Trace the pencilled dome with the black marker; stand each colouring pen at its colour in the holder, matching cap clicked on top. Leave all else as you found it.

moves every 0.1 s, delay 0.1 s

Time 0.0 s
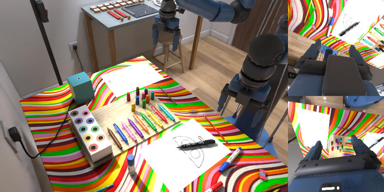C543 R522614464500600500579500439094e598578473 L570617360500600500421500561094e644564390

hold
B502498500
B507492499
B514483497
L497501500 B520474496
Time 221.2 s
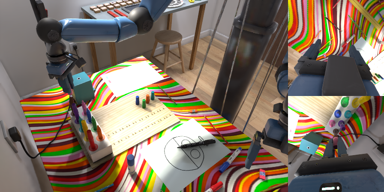C543 R428624400500600500479500402015e495575442 L576618314485594469410500543094e623601391

R500508501
R499506501500500501500
R498504502500500500500
R497505504
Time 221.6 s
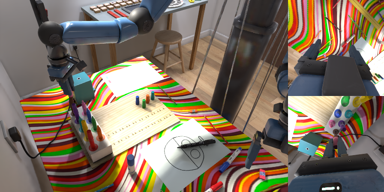C543 R428627400500600500479500402015e496576442 L576618314485594469410500543094e623600391

R495507504500500498500
R496510503
R497514503500500498500
R498517504500500497500
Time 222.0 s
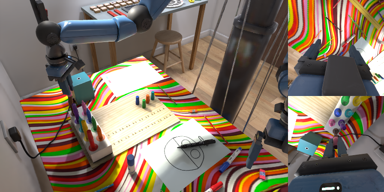C543 R427627401501600499479499402015e494574442 L576618314485594469410500543094e623600391

R498521504
R498523504501501497500
R497524504
R496525505501500496500
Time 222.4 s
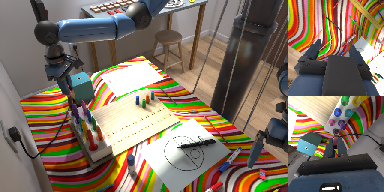C543 R426627401503600498479499402015e492572442 L577618314485594469410499543094e623600391

R496525505500500496500
R496525505500500496500
R495525505
R495525505501500497500
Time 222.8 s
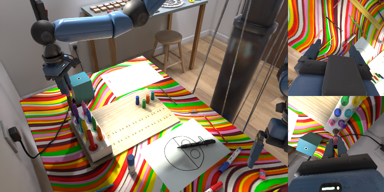C543 R425627401506600497479498402015e489570442 L577618314485594469410499543094e623600391

R497526504
R498526503501501497500
R499526503
R499526503
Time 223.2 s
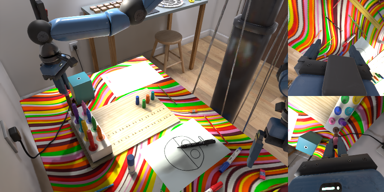C543 R423627402508600497479499402015e487567441 L577618314485594469410499543094e623601391

hold
hold
hold
hold
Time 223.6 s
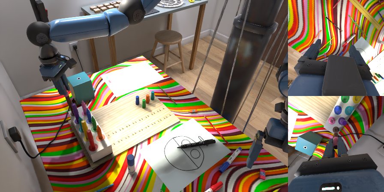C543 R422628402508600498479499402015e487566441 L577618314485594469410500543094e623601391

hold
R502520501
R503520501
R505520501501500501500
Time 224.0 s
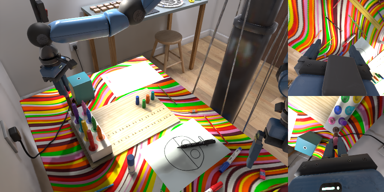C543 R423629402508600498479500402015e487567441 L577618314485594469410500543094e623601391

R506519501
R506519501501500501500
R506518501501500501500
R505518501
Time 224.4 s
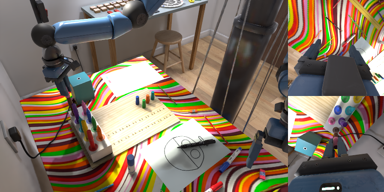C543 R424630402504600498478499402015e490570442 L577618314485594469410500543094e623601391

hold
hold
R502520501501500499500
R501522501501500500500
hold
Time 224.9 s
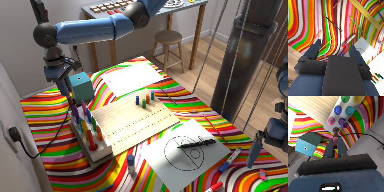C543 R424630402503600498478499402015e491571442 L577618314485594469410500543094e623600391

R502520502
R502513501
R503506500
R504503499501500500500
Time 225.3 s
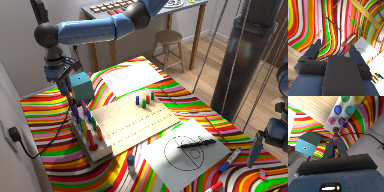C543 R424630402502600498479499402015e492572442 L577618314485594469410500543094e623601391

R505501499501500502500
R504497500501500502500
R503494501
R508495500
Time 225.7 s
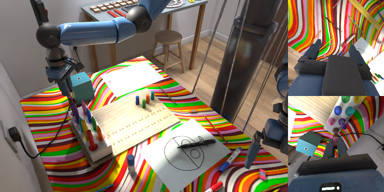C543 R426629401500600500479500402015e494575442 L576618313485594469410500543094e623601391

R515500500500500499500
R521506501500500498500
R525510501
R520512501500500499500
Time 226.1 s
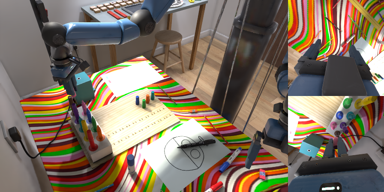C543 R430628401501600500479500402015e498579444 L576618314485594469410500543094e623601391

R510511501
R503506500
hold
R500501500
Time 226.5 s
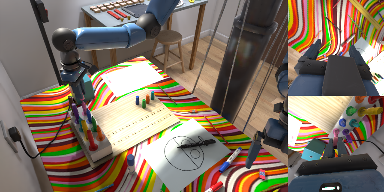C543 R437633402502600500479500402015e503582445 L576618314485594469410500543094e623601391

hold
hold
R501506501500500501500
R501512501500500503500
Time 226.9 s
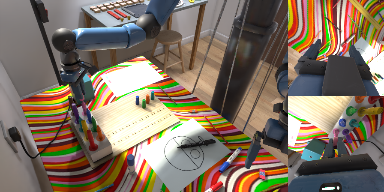C543 R437633402502600500479500402015e503582445 L576618314485594469410500543094e623601391

R501513500
R501510500500500501511
R500506500
R500503500
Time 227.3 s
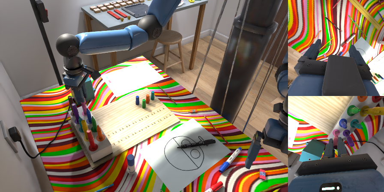C543 R438638402499600500479500402015e505584446 L576618314485594469410500543094e623601391

hold
hold
hold
hold
R500493500
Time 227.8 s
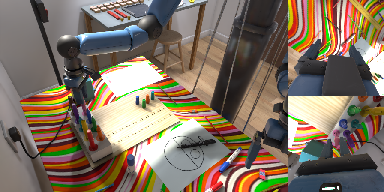C543 R438639402499600500479500402026e505584446 L576618314485594469410500543094e623601391

R502484500500499500497
R507479497500497500500
R515480495500495500500
R528492494500494500500
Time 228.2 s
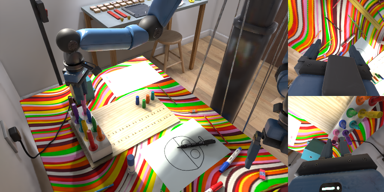C543 R440632401499600500482500402026e505584446 L576618314485594469410500543094e623601391

R540506495500493500500
R546512501500492499500
R547514508501492499500
R547514511500492500500
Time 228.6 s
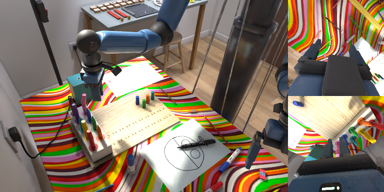C543 R457634400499600500493500400023e516591449 L576618313485594469410500543094e623601391

R546514512500492500500
R545514513500492499500
R544515516500492499500
R538516523500492499500
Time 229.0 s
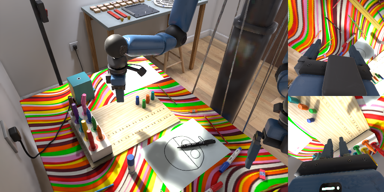C543 R475640405499600500504500400023e532599458 L576618314485594469410500543094e623601391

R532518530500492499500
R529519535500492500500
R528519537500492500500
R527519537500492500500
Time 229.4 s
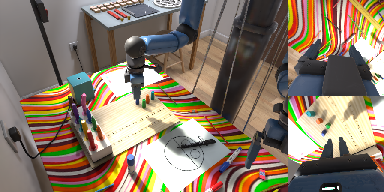C543 R492648419499600500517500402023e547602472 L576618314485594469410500543094e623601391

R526519534501493500500
R521517524501494500500
R514513513500496499500
R507508506500498499500
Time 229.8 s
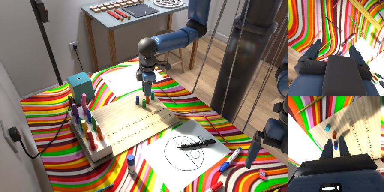C543 R502655431499600500527500404023e560601485 L576618314485594469410500543094e623601391

hold
hold
hold
R499509500500492500500
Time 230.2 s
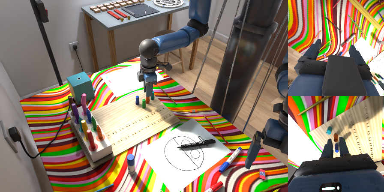C543 R503657432500600500529500404023e562601487 L576618314485594469410500543094e623601391

R498518500500486500500
R499520500500490500500
R500518500
R500512500
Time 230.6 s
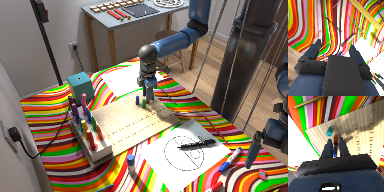C543 R503665432501600500541500409023e561601486 L576618314485594469410500543094e623601391

R500505500
hold
hold
R500500500500500500490
hold
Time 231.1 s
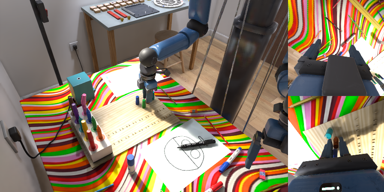C543 R503667432500600500541500409023e561601486 L576618314485594469410500543094e623601391

hold
hold
hold
R500499500500500500497
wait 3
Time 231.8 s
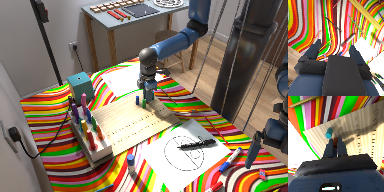C543 R503667432500600500541500409015e561601486 L576618314485594469410500543094e623601391

R500507500
R500509500500500501492
R500495500500500500492
R499479500500501499493
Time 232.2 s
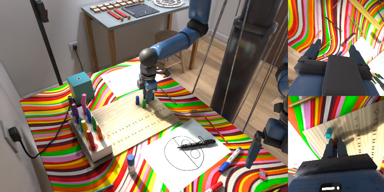C543 R503667432500600500541500409015e561601486 L576618314485594469410500543094e623600391

R494465497500503500500
R489462494500505500500
R477467488500508500500
R465474483500510500500
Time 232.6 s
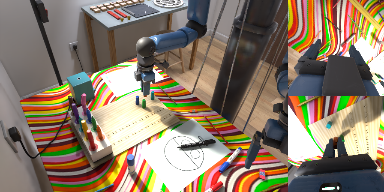C543 R499653430500600500536500407015e560602484 L576618314485594469410500543094e623601391

R459478480500511500500
R458479479500512500500
R458479479501512500500
R458478480500512500500
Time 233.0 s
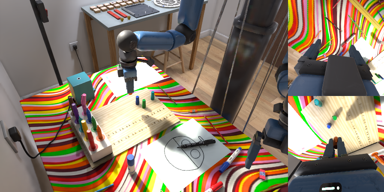C543 R483644423500600500521500402015e545602472 L576618314485594469410500543094e623601391

R458477480500512501500
R459478480500512501500
R459479479500512500500
R459479479500512500500
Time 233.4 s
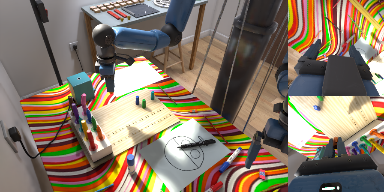C543 R462634413500600500501500400015e527598459 L576618314485594469410500543094e623601391

R458479479500512501500
R460480480499511501500
R469486485499509500500
R479493490500506500500
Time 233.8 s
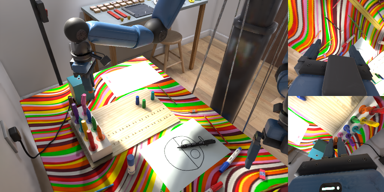C543 R446626405500600500485500401015e510588448 L576618313485594469410500543094e623601391

R490498495500503501500
R498499499
hold
hold
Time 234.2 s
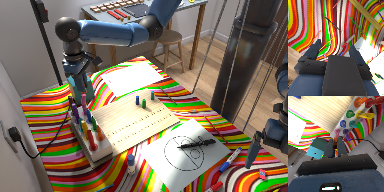C543 R441624402500600500479500402015e505584446 L576618314485594469410500543094e623601391

R499503500
R499507500
R499508500
R500507500500500499500
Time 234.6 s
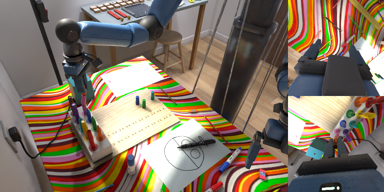C543 R440626402500600500479500402015e505584446 L576618314485594469410500543094e623601391

R497504499
R494504498500500499500
R494506499500500498500
R496509500
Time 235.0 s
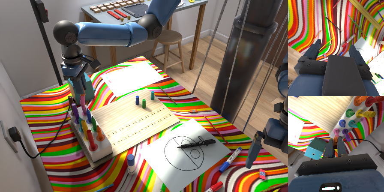C543 R439627401501600500479500402015e504583445 L576618314485594469410500543094e623600391

R498513501500500498500
R498517502500500497500
R498520502500500497500
R498522503
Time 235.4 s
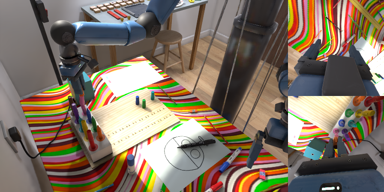C543 R438627401503600499479499402015e502581445 L577618314485594469410500543094e623600391

R497523503501500497500
R496524503501500496500
R496524503501500496500
R495524504501500496500
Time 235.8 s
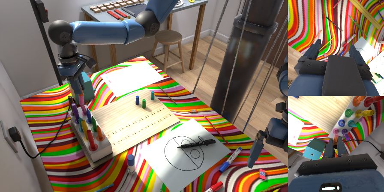C543 R437627401505600498480499402015e500580444 L577618314485594469410499543094e623600391

R495524504
R495524504501501498500
R495525503501501497500
R495525503
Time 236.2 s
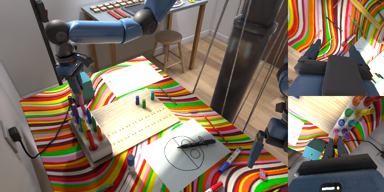C543 R436627402507600497479498402015e498579444 L577618314485594469410499543094e623601391

R497525503
hold
R500525503
hold
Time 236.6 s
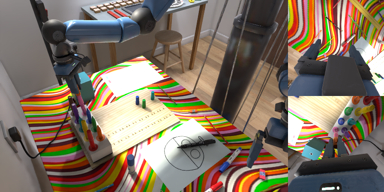C543 R434627402509600497479498402015e496577444 L577618314485594469410499543094e623601391

hold
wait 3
R500525501
hold
R500525502
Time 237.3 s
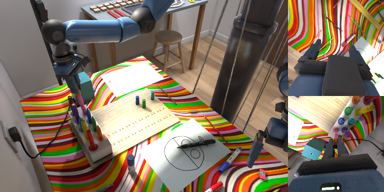C543 R434627402509600497479499402015e496577444 L577618314485594469410499543094e623601391

R500525503
R500525504
R501525504
hold
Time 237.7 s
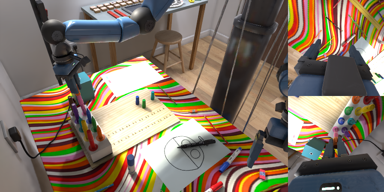C543 R434627402509600497479498402015e496577444 L577618314485594469410499543094e623601391

R501525502
hold
hold
R501518501502500500500
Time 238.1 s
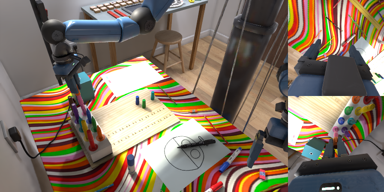C543 R434627402509600496479498402015e496577444 L577618314485594469410499543094e623601391

R501512501502500501500
R499508501502500502500
R497504501502500503500
R496503501501500504500
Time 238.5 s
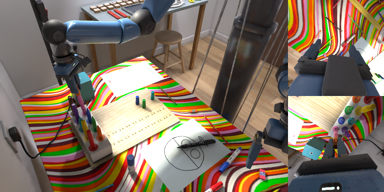C543 R434627402507600498479500402015e497578444 L576618314485594469410500543094e623601391

R496502501501500504500
R498499501501500503500
R500495500501500503500
R501495500
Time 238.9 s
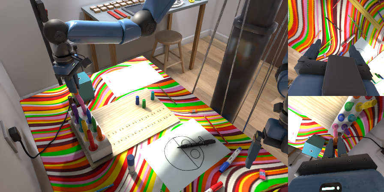C543 R432626403502600499479500402015e499579444 L576618314485594469410500543094e623601391

R501498500
hold
hold
R499502502
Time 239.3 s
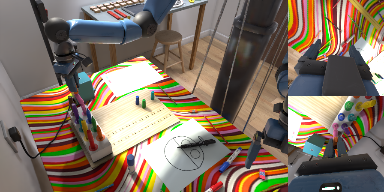C543 R433625403500600500479500402015e499580444 L576618313485594469410500543094e623601391

R499505503
R500507502
R501506500
R506504498500500501500
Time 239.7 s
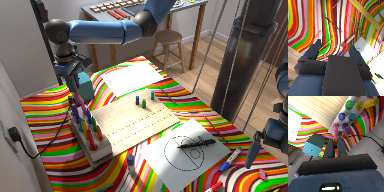C543 R432627403500600500479500402015e500580445 L576618314485594469410500543094e623601391

R511505495
R510508496500500501500
R507511499501500501500
R504515500501500501500
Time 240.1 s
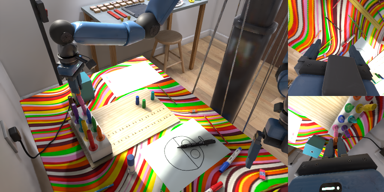C543 R435627402498600500479499402015e502582445 L576618314485594469410500543094e623600391

R503518501501500501500
R502521502501500501500
R501521501500499501500
R503514501
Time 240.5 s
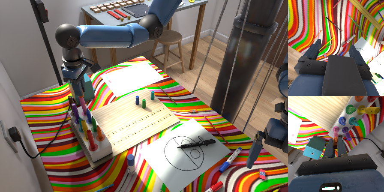C543 R437629402495600501479500402015e505584445 L577618314485594469410500543094e623601391

R505515501501500500500
R504515501501500501500
R503515501501500501500
R503515500
